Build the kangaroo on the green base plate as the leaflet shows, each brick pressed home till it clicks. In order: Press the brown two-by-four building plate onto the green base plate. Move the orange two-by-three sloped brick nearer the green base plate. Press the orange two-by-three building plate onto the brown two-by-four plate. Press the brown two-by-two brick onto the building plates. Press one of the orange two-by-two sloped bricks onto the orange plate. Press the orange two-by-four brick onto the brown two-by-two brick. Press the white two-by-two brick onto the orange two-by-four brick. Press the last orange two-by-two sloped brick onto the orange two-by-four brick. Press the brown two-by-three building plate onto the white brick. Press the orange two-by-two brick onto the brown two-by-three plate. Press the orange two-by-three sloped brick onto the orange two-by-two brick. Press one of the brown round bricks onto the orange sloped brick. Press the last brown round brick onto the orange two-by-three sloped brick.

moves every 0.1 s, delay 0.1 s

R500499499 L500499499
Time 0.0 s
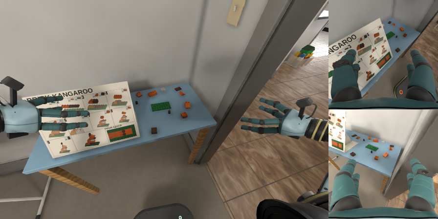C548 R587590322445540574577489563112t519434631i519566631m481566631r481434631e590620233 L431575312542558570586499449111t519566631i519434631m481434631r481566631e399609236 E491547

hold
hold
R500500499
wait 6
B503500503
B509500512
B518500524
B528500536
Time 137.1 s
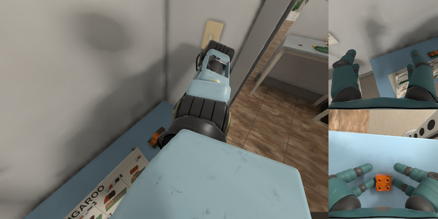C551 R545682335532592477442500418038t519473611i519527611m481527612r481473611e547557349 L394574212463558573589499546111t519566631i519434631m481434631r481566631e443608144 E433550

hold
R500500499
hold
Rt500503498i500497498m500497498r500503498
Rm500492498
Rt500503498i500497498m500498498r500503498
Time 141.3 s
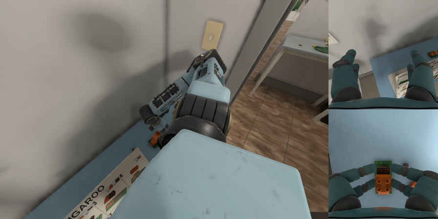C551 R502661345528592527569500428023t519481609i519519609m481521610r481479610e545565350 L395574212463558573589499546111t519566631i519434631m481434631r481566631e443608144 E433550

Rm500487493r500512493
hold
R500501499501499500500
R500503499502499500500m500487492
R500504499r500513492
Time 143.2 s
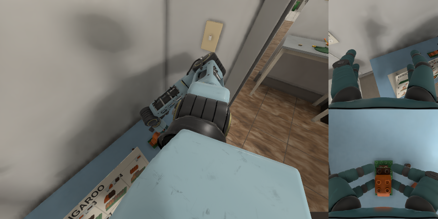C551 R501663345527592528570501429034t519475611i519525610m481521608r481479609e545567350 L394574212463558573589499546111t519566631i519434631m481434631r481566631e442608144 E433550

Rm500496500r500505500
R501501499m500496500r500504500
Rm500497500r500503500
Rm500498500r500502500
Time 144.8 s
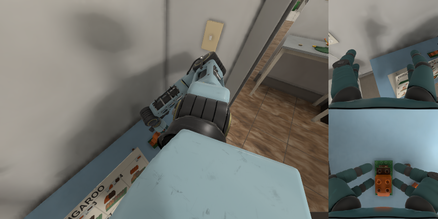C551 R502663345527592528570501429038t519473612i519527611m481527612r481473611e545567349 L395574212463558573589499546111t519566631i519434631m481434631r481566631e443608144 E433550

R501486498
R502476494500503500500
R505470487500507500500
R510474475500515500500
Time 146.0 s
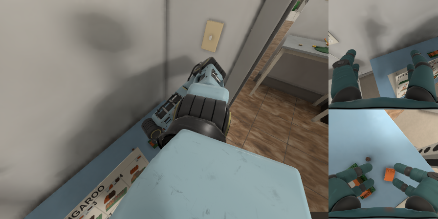C551 R513666314539592504509501400038t519473612i519527611m481527612r481473611e546576347 L395574212463558573589499546111t519566631i519434631m481434631r481566631e443608144 E433550

R504526491499507500500
R502514497
hold
hold
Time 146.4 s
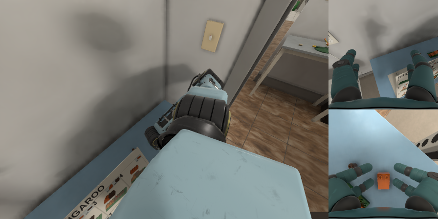C551 R515674310539592500499500400038t519473612i519527611m481527612r481473611e547582345 L394574212463558573589499546111t519566631i519434631m481434631r481566631e443608144 E433550

hold
R501505500
R501510500
R501515499
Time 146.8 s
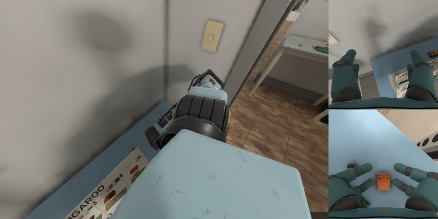C551 R515676311539592500499500400038t519473612i519527611m481527612r481473611e547582344 L394574212463558573589499546111t519566631i519434631m481434631r481566631e443608144 E433550

R500516499
R500515500
R500511500
hold
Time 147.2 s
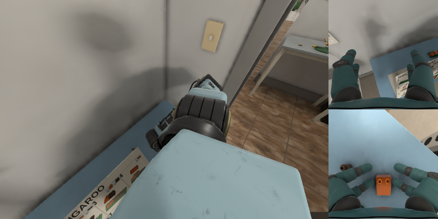C551 R514681311539592499499500400038t519473612i519527611m481527612r481473611e547586343 L395574212463558573589499546111t519566631i519434631m481434631r481566631e443608144 E433550

R501503499
hold
hold
hold
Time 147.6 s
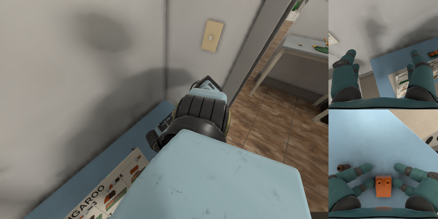C551 R515682310539592500500500400037t519473611i519527611m481527611r481473611e547587342 L394574212463558573589499546111t519566631i519434631m481434631r481566631e443608144 E433550

Rt500503498i500496498m500497498r500504498
R501499500t500501499i500498499m500498499r500502499
R501499500501500500500t500506497i500491496m500491496r500509496
Rt500503499i500497499m500497499r500503499
Rt500503499i500497499m500497499r500504499
Rt500502498i500496498m500495497r500505497
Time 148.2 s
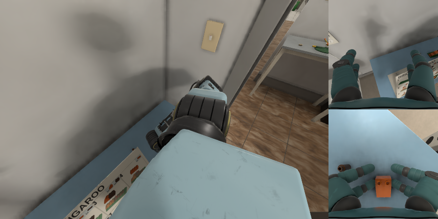C551 R515682311539592500500500400027t519478609i519521609m481523610r481478610e547587342 L394574212463558573589499546111t519566631i519434631m481434631r481566631e443608144 E433550

Rt500506496i500490494m500489493r500511493
Rt500510493i500486490m500484489r500516489
Rt500507496i500489493m500485491r500515491
Rt500504498i500496499m500487493r500512493
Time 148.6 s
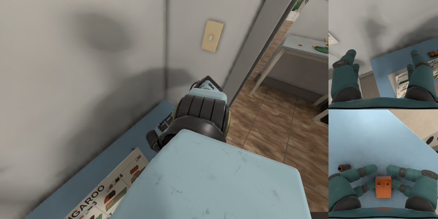C551 R515682311539592500500501400009t519484607i519509602m481521608r481479608e547587342 L394574212463558573589499546111t519566631i519434631m481434631r481566631e443608144 E433550

Rt500496502i500510507m500498501r500501501
Rt500496503r500502501
Rm500497501
Rm500496500
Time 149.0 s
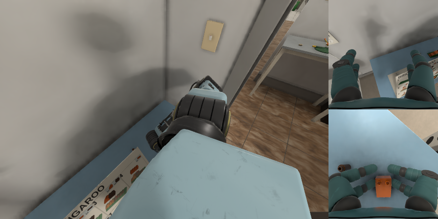C551 R515682311539592500500500400020t519481609i519518608m481522610r481478610e547587342 L394574212463558573589499546111t519566631i519434631m481434631r481566631e443608144 E433550

Rm500495499r500504499
Rm500495498r500505499
R501499500m500495498
R501494500m500494498r500506498
R500486500m500494497r500506497
R499472500
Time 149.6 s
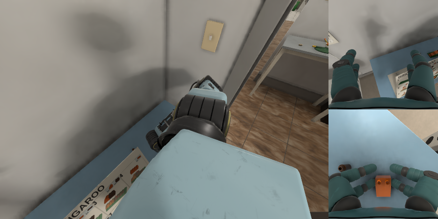C551 R515681311539592500499501400022t519481609i519519609m481522611r481478611e547586343 L395574212463558573589499546111t519566631i519434631m481434631r481566631e443608144 E433550

R498459501500502500500m500493496r500507496
R496450505500511500500
R494448508500522500500m500493496r500508496
R492456512499532500500m500492495r500508495
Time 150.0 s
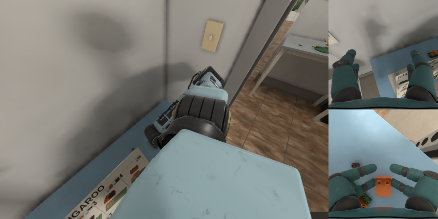C551 R513666312539592498492501400022t519481609i519519609m481521611r481478611e546572348 L394574212463558573589499547111t519566631i519434631m481434631r481566631e443608144 E433550

R490466514499538500500
R489476515499541500500r500509495
R488483515499542500500m500491495r500509495
R488488516500542500500m500491494r500509494
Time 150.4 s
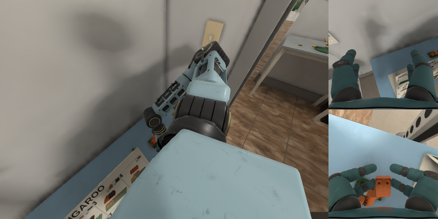C551 R510655316534592481451500413022t519481609i519519609m481521610r481479610e545553350 L395574212463558573589499547111t519566631i519434631m481434631r481566631e443608144 E433550

R488490516500543500500
R489492516500543501500r500510494
R489493515500542501500m500490494r500510494
R489494515500542501500
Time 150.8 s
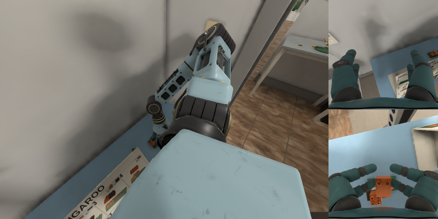C551 R505652321520592467414500449022t519481609i519519609m481521610r481479610e545543349 L395574212463558573589499546111t519566631i519434631m481434631r481566631e443608144 E433550

R489494515500541501500m500490494
R490495515500542501500m500489494r500511494
R490497515500542501500m500489493r500511493
R490498514500542500500
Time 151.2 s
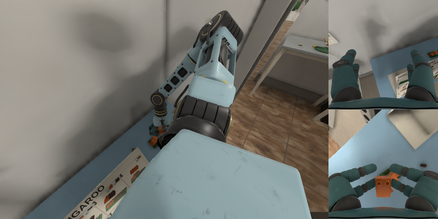C551 R501650326501592461400500497022t519481609i519519609m481521610r481479610e546537347 L395574212463558573589499546111t519566631i519434631m481434631r481566631e443608144 E433550

R489500514500541500500r500512493
R489501514500541501500m500488493
R489504514500539501500
R490506512500535501500
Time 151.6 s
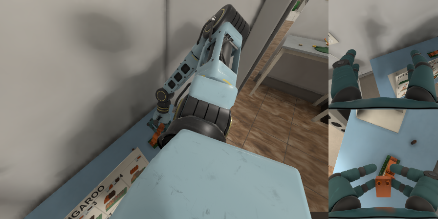C551 R496650332482592465411500546022t519481609i519519609m481521609r481479610e547535345 L395574212463558573589499546111t519566631i519434631m481434631r481566631e443608144 E433550

R492509510500528501500r500513493
R495513506500517500500m500487493
R496514504501508500500r500513492
R498511502
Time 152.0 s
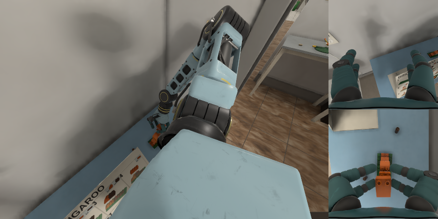C551 R493654335473592472429500571022t519481609i519519609m481521609r481479610e546538347 L394574212463558573589499546111t519566631i519434631m481434631r481566631e443608144 E433550

Rm500487492
Rm500486492r500514492
hold
hold
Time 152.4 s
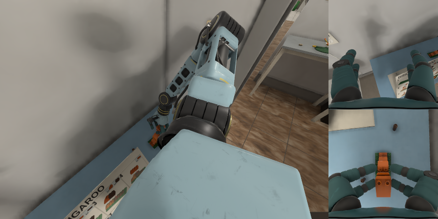C551 R493656336472592473430500571022t519481609i519519609m481521609r481479610e546539347 L395574212463558573589499546111t519566631i519434631m481434631r481566631e443608144 E433550

R501501499
R501502499500500499500m500485492r500515491
R500503499
R500503499m500485491
R500504499
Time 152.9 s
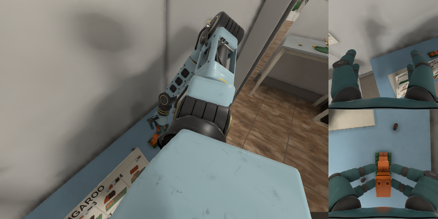C551 R493657336473592473430500571022t519481609i519519609m481521610r481479610e545540348 L395574212463558573589499546111t519566631i519434631m481434631r481566631e443608144 E433550

R501505499
R501507499m500485491r500516491
R500509499m500484491r500516491
Rr500516490
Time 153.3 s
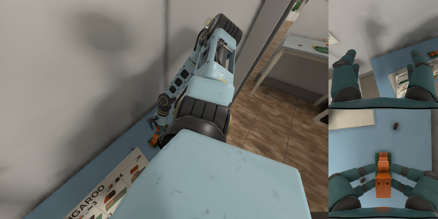C551 R492658336473593473430500571022t519481609i519519609m481521609r481479609e545541349 L394574212463558573589499546111t519566631i519434631m481434631r481566631e443608144 E433550

R501506499m500484491
Rm500484491r500517491
Rr500517491
hold
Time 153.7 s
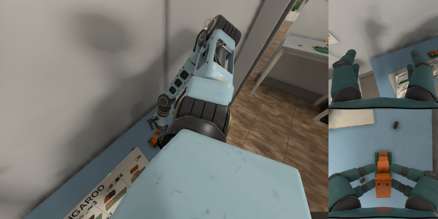C551 R493659336474593474430500571022t519481609i519519609m481520609r481480609e545541349 L394574212463558573589499546111t519566631i519434631m481434631r481566631e443608145 E433550

Rt500494500i500506501m500489493r500512493
R500502499t500492502i500508503m500491496r500510496
R500499499500500500500m500492497r500508497
Rm500492498r500507498
Rm500493499r500506499
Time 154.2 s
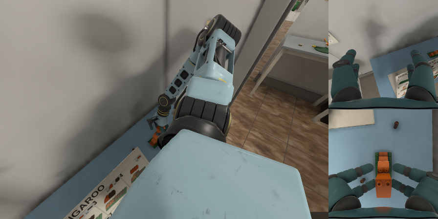C551 R493658336474593474430500571036t519474611i519526611m481521609r481479609e544540348 L394574212463558573589499546111t519566631i519434631m481434631r481566631e443608144 E433550

Rm500494499r500505499
R501500499m500496499r500505499
Rm500497499r500504499
Rm500498499r500503500
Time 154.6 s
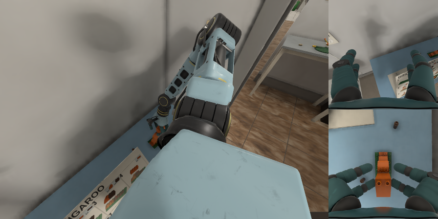C551 R492658336474593474430500571038t519473611i519527611m481522610r481478610e544540348 L394574212463558573589499546111t519566631i519434631m481434631r481566631e443608144 E433550

Rm500499500r500502500
Rm500499500r500501500
Rm500500501r500499500
Rm500501500
Rm500502500r500498501
Rm500502500r500498501
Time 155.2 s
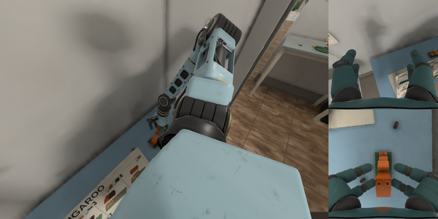C551 R493658336474593474430500571038t519473611i519527611m481524611r481477611e545540348 L395574212463558573589499546111t519566631i519434631m481434631r481566631e443608144 E433550

Rm500502500r500497501
Rm500503500r500497500
Rm500503501
R500498499i500499500m500501500r500499500
R500493499t500502499i500496499m500497499r500503499
R499486498t500500499i500499500m500500499r500499500
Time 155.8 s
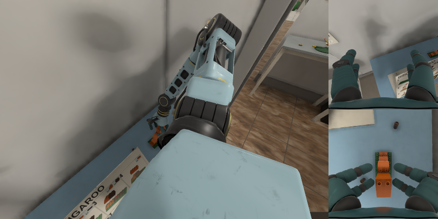C551 R493658335474593474430500571037t519473611i519526611m481526611r481474611e545540348 L395574212463558573589499546111t519566631i519434631m481434631r481566631e443608144 E433550

R494480495500498500500t500502499i500497499m500497499r500503499
R488480491500497501500t500499500i500501500m500501500r500499500
R477491485500494501500
R467507479499491501500t500499500i500502500
